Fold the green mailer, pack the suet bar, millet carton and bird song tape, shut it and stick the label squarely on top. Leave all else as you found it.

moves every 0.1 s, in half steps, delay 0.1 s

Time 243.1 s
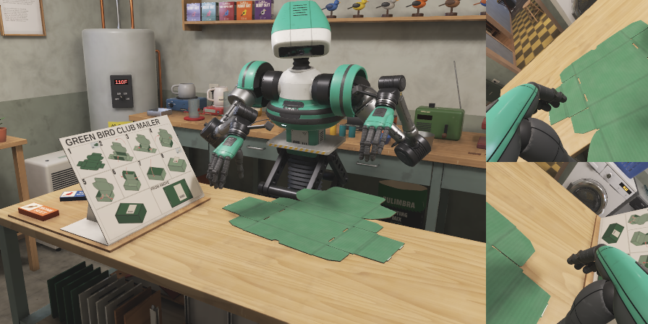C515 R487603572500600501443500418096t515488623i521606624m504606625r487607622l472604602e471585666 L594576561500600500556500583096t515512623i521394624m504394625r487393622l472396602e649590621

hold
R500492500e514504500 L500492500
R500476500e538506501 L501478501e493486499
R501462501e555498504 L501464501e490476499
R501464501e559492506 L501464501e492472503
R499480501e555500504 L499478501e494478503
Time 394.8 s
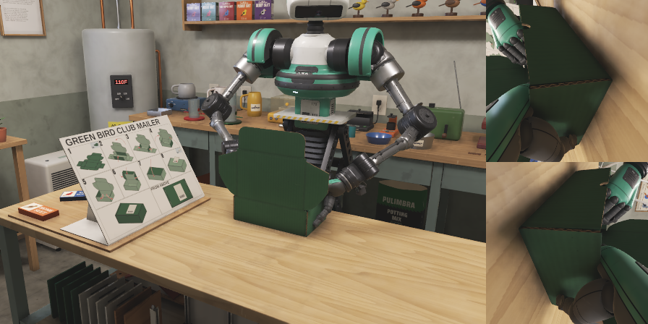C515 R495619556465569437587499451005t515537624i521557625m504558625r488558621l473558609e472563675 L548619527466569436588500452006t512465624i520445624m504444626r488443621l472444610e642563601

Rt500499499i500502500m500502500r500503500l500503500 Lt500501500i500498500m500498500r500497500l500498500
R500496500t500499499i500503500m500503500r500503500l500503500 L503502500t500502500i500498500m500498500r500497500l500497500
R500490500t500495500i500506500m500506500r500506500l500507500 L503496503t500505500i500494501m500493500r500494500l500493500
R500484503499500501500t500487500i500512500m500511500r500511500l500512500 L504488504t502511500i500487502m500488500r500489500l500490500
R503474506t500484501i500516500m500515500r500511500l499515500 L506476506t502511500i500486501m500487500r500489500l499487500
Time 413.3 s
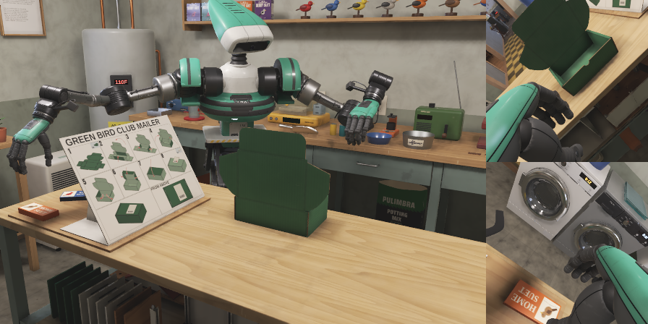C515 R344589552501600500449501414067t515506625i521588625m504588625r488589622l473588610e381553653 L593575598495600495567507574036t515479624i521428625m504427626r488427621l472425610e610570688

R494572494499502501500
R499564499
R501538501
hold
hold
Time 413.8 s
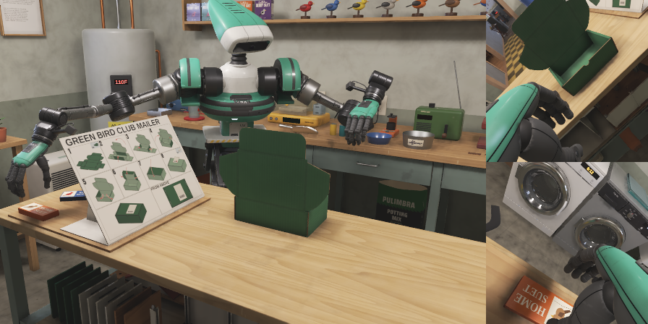C515 R343603551500600500448500415067t515506625i521588625m504588625r488589622l473588610e382557653 L593575598495600495567507574036t515479624i521428625m504427626r488427621l472425610e610570688

hold
hold
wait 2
Re508516494
Re514524492
R500502500e517526492
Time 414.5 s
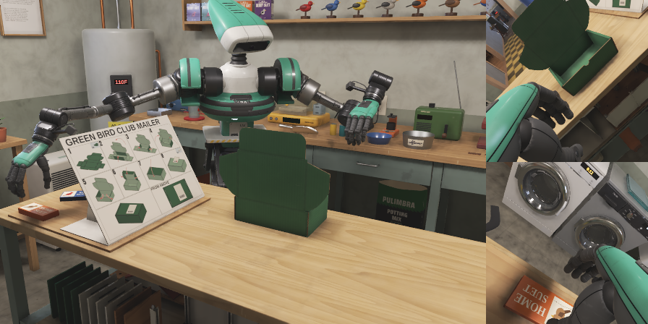C515 R343602551500600500448500415067t515506625i521588625m504588625r488589622l473588610e383560652 L593575598495600495567507574036t515479624i521428625m504427626r488427621l472425610e610570688

Re514522492
R499500501e514520492
Re510512496
hold
hold
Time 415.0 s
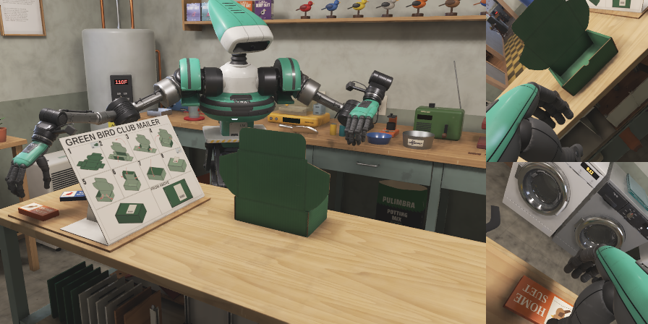C515 R342603551500600500448500415067t515506625i521588625m504588625r488589622l473588610e386563650 L593575598495600495567507574036t515479624i521428625m504427626r488427621l472425610e610570688

R500500500
hold
R500502500
R501520501
R504540504
R504550504
R501548504
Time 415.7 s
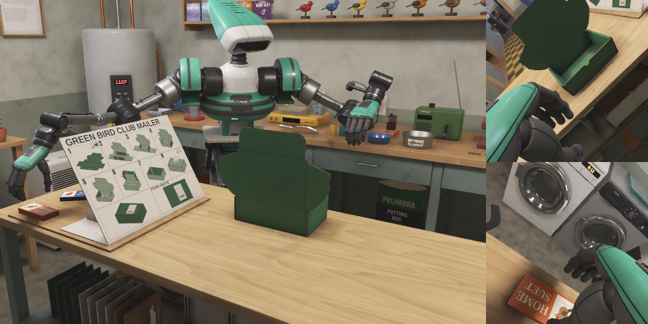C515 R343608552500600500448500415067t515506625i521588625m504588625r488589622l473588610e386566651 L593575598495600495567507574036t515479624i521428625m504427626r488427621l472425610e610570688

R501542504
R501536501500498500500
R500534500
R500530500
R501520501
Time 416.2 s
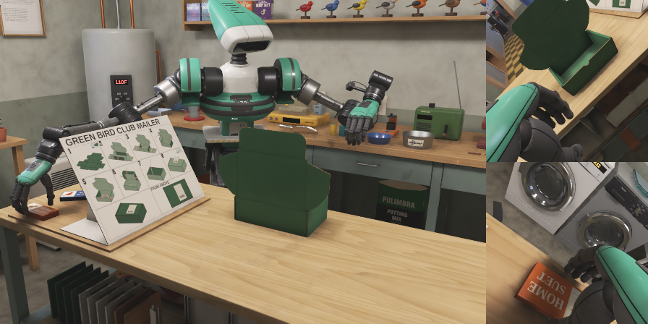C515 R343619552500600500449500414067t515506625i521588625m504588625r488589622l473588610e388569651 L593575598495600495567507574036t515479624i521428625m504427626r488427621l472425610e610570688

hold
hold
Rt500502500i500497500m500497500r500497500l499500500
Rt500504500i500495500m500495500r500495500l499498500
Rt500504500i500494500r500495500l499498500
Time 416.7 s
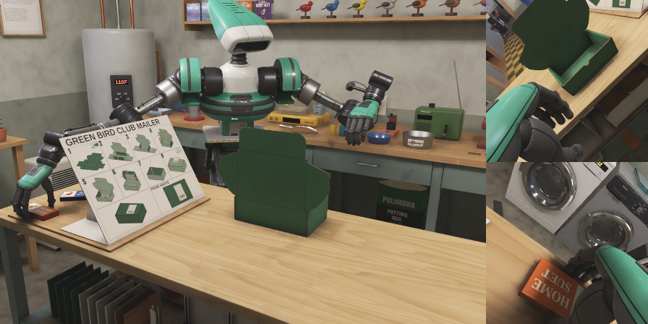C515 R343620552500600500449500414063t515507625i521585625m504585625r488586622l473585610e388569651 L593575598495600495567507574036t515479624i521428625m504427626r488427621l472425610e610570688

Rt500504500i500495500m500495500r500495500l500500499
Rt500504500i500495500m500495500r500495500l499503498
Rt500504500i500495500m500495500r500495500l499504498
Rt500504500i500495500m500495500r500495500l499508498
Rt500499500i501500500m500495500r500495500
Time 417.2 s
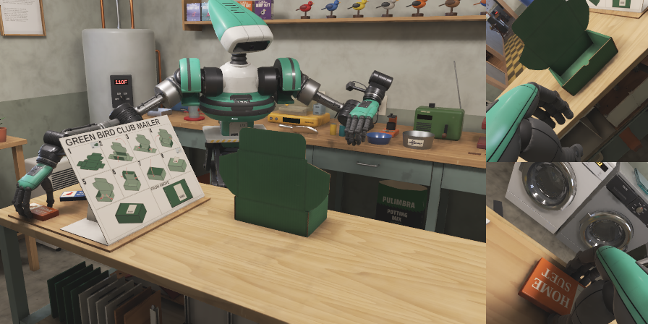C515 R343620552500600500449500414053t515511625i521578625m504579625r488578622l473584611e388569651 L593575598495600495567507574036t515479624i521428625m504427626r488427621l472425610e610570688

Ri500501500m500495500r500498500
Rt500505500i500498500m500500499
Rt500511499i500495499m500500499
Rt500512499
Rt500510499i500495500m500498500
Rm500497500
hold
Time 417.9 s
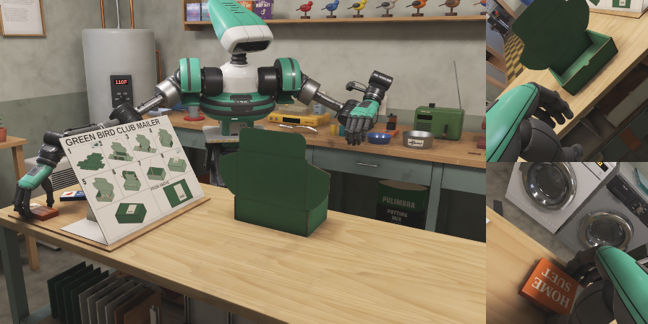C515 R343620552500600500449500414051t515512624i521578626m504578625r487578622l472590609e388569651 L593575598495600495567507574036t515479624i521428625m504427626r488427621l472425610e610570688

hold
R500474500
R500448500
R499426499
R500418500
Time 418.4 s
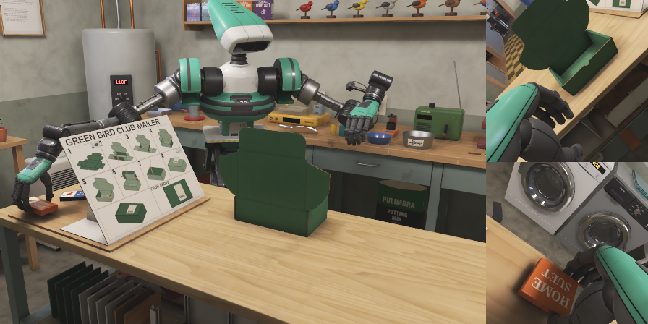C515 R343612552500600500449500414051t515512624i521578626m504578625r487578622l472590609e387567652 L593575598495600495567507574036t515479624i521428625m504427626r488427621l472425610e610570688

R499408501
R501402501
R499394501
R500392500
R500392500
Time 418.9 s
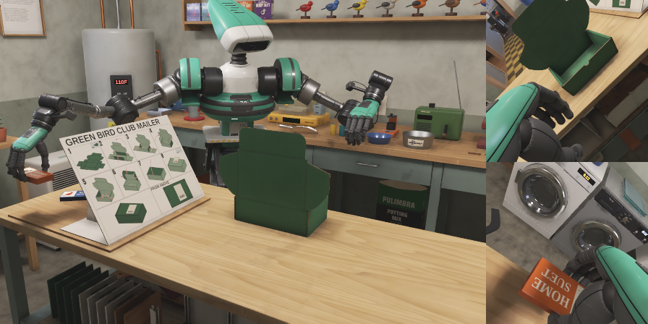C515 R343586552500600500449500414051t515512624i521578626m504578625r487578622l472590609e385559650 L593575598495600495567507574036t515479624i521428625m504427626r488427621l472425610e610570688

R500400500
R499436501
R501476501
hold
hold
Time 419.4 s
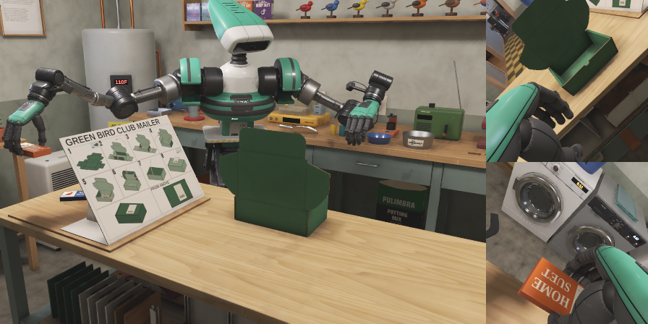C515 R343573552501600500449500414051t515512624i521578626m504578625r487578622l472590609e385553647 L593575598495600495567507574036t515479624i521428625m504427626r488427621l472425610e610570688

R534466511487500499500
R571430523475498497500t499509499
R590412531470496496500
R590412531470496493500e469512554
R590416528470496493500e477510542
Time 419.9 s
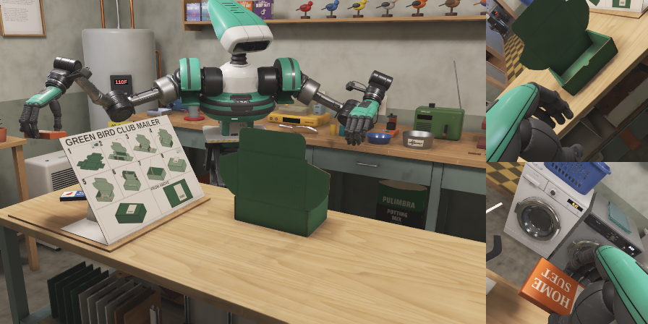C515 R359557556503598481450485415051t515512624i521578626m504578625r487578622l472590609e378558658 L593575599495600495567507574036t515479624i521428625m504427626r488427621l472425610e610570688

R592420527472496494500
R595426527475496494500
R600436527477496494500
R605452526480496494500
R610464526483494497500
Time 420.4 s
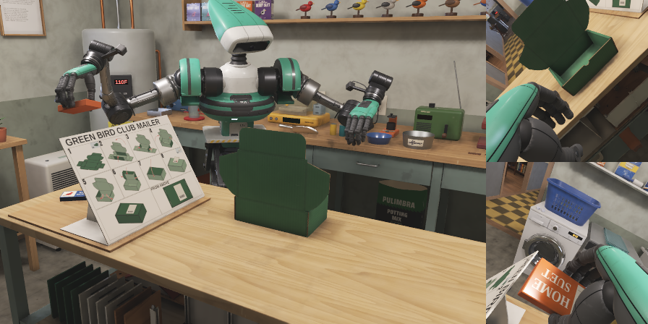C515 R385539562507591459452467419051t515512624i521578626m504578625r487578622l472590609e378562662 L593575598495600495567507574036t515479624i521428625m504427626r488427621l472425610e610570688

R617480524487494499500
R620490524490496499500
R623496524493496499500
R624498523494494500500
R624500523494494500500
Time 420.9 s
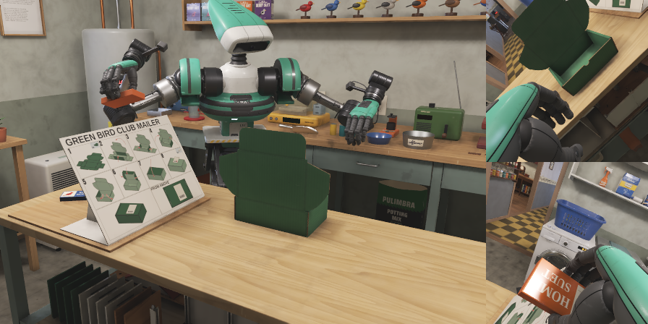C515 R416537568509587452455460420051t515512624i521578626m504578625r487578622l472590609e382564656 L593575598495600495567507574036t515479624i521428625m504427626r488427621l472425610e610570688

R622504523494494500500
R620512521496494501500
R617520521499494501500
R617528521503496503500
R616536520506496503500
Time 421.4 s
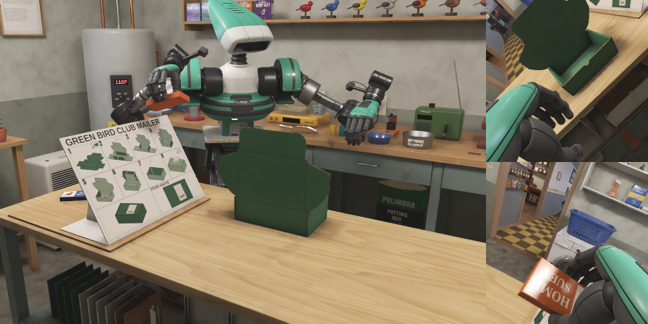C515 R448541573509586450459458419051t515512624i521578626m504578625r487578622l472590609e395567643 L593575598495600495567507574036t515479624i521428625m504427626r488427621l472425610e610570688

R615544519506494503500
R612550519506494503500e568514463
R609552516508494503500e571510466
R606554507513494504500
R602560494516494504500
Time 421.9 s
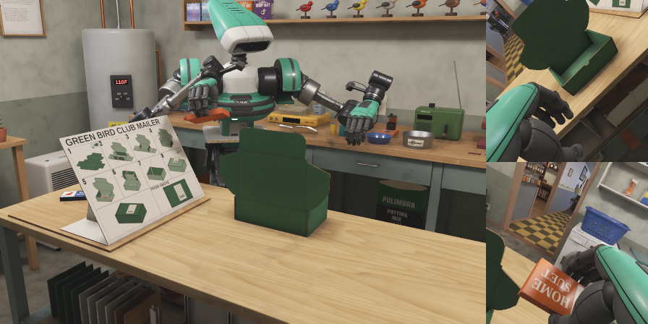C515 R477554577508590457464462415051t515512624i521578626m504578625r487578622l472590609e414570633 L593575598495600495567507574036t515479624i521428625m504427626r488427621l472425610e610570688

R596564483518496504500
R589570470521496504500
R585572458524494504500t501509500
R581576448525494506500
R576580444527494507500e575488490
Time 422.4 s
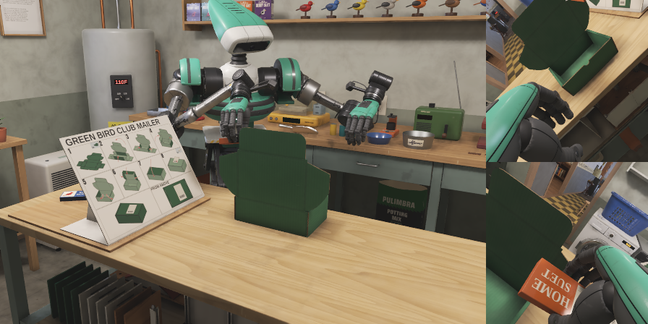C515 R500573569505597476469479407051t515512625i521578626m504578625r487578622l472590609e435572629 L593575598495600495567507574036t515479624i521428625m504427626r488427621l472425610e610570688

R572582445528496506500e575484493
R568580446524496504500e576482497
R558580456520496503500e569488501
R547578465516496501500e558490504
R534578472510498501500
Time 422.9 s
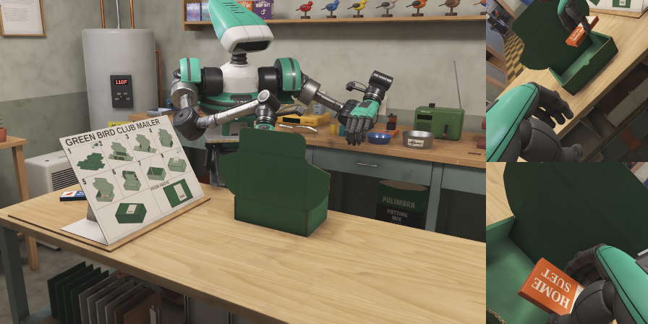C515 R517595558500600497473498404051t515512625i521578626m504578625r487578622l472590609e453569629 L593575598495600495567507574036t515479624i521428625m504427626r488427621l472425610e610570688

R523576477506498500500
R513572487
R507566493e504506504
R503560494e500502500
R501554496e501500499
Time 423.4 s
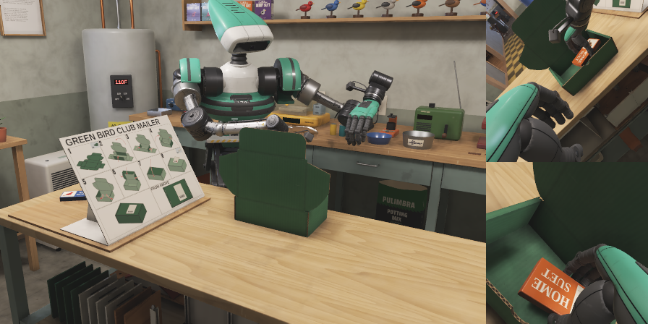C515 R521613554500600500474500403051t515512625i521578626m504578625r487578622l472590609e459569630 L593575598495600495567507574036t515479624i521428625m504427626r488427621l472425610e610570688

R501546499e501502499
R500532500e501502499
R499516499
hold
hold
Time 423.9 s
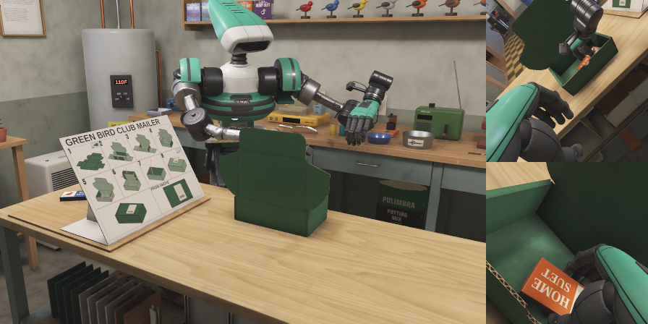C515 R521621554500600500474500403051t515512625i521578626m504578625r487578622l472590609e459570631 L593575598495600495567507574036t515479624i521428625m504427626r488427621l472425610e610570688

R500498503
hold
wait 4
R499498499
hold
hold
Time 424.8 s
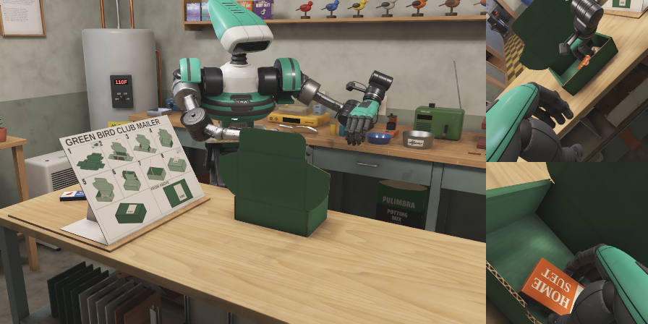C515 R521621554501600500474500403051t515512625i521578626m504578625r487578622l472590609e459570631 L593575598495600495567507574036t515479624i521428625m504427626r488427621l472425610e610570688

hold
Rt500505500i500497500m500499500
Rt501500500i500499500m500499500r500499500
Rt500499500i500501500m500501500r500501500l500501500
Rt500499500i500502500m500502500r500502500l500502499
Rt500498500i500503500m500503500r500503500l500503499
Rt500497500i500503500m500503500r500504500l500504499
Rt500494500i500508500m500508500r500509500l499507497
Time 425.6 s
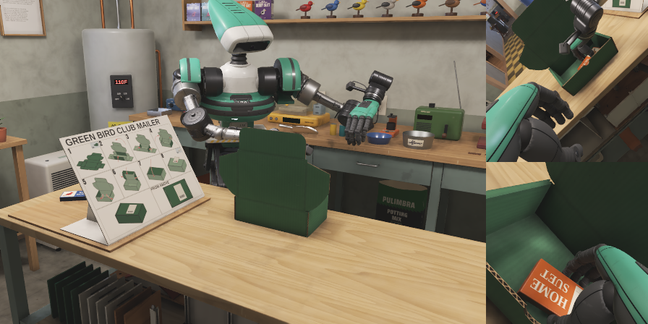C515 R521621554501600500474500403056t516509625i521581626m504580626r488580622l473591609e459570631 L593575598495600495567507574036t515479624i521428625m504427626r488427621l472425610e610570688

Rt499497500l500504498
Rt499499500l500502499
Rm500501500l499500500
Rl499500500
Rl499500500
Rl500499500
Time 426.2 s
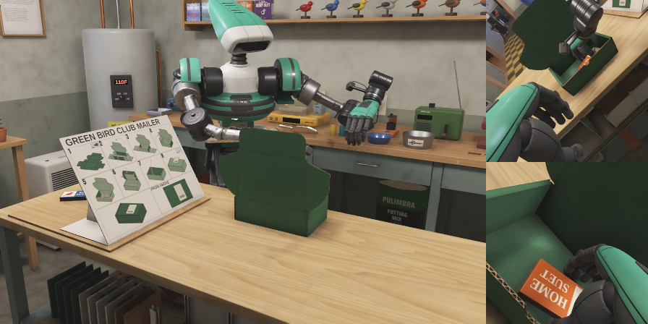C515 R521621554501600500474500403067t515506625i521588626m504587626r487588622l473590609e459570631 L593575598495600495567507574036t515479624i521428625m504427626r488427621l472425610e610570688

hold
hold
R496462504t500499500i500501500r500499500
R493424507t500504500i500499500m500498500l499503499
R489404508499500501500t500500499i500500499m500499500
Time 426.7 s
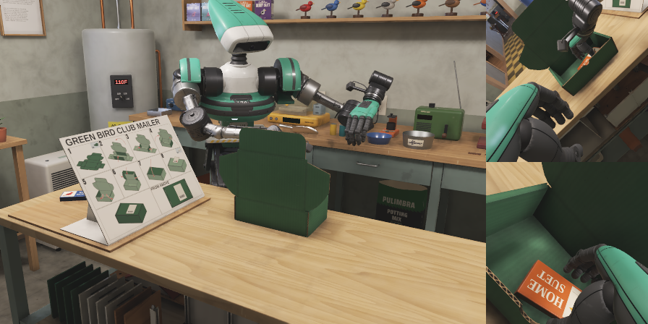C515 R520614554501600500474500403066t515506625i521588626m504587626r487587622l474586610e457568629 L593575598495600495567507574036t515479624i521428625m504427626r488427621l472425610e610570688

R484408513497498500500t500501500
R475408520493494501500i500499500l499502499e452484483
R463410528489490500500i500499500e435490486
R450412538483486500500e418498491
R441412545480482500500l499504499e408500498
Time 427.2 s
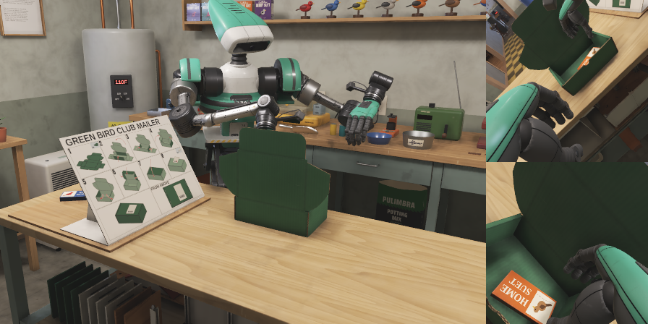C515 R513590560501600491480491402064t515507625i521586625m504586626r488587622l473585610e443566626 L593575598495600495567507574036t515479624i521428625m504427626r488427621l472425610e610570688

R431416552476480501500e400500504
R425416555475478500500l499503499e393496511
R422418555473476501500l500502499
R421418554473476501500
R417422549476476501500l500502499
